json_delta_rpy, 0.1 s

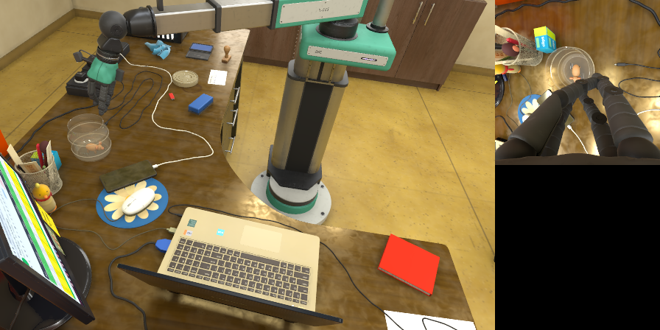R 580 -727 915, 20 -28 -94, -98 -3 -20, 0, tips 18 23 138, 18 32 158, -18 9 155, -18 -9 155. Camera 1411 -223 1536, -73 -3 -68, -13 99 9

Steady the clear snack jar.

{"arm": {"position": {"x": 4.3, "y": -5.2, "z": -2.1}, "rotation": {"roll": 1.1, "pitch": 1.4, "yaw": -0.2}, "index": {"index_x": 0.0, "index_y": 1.3, "index_z": -0.7}}}
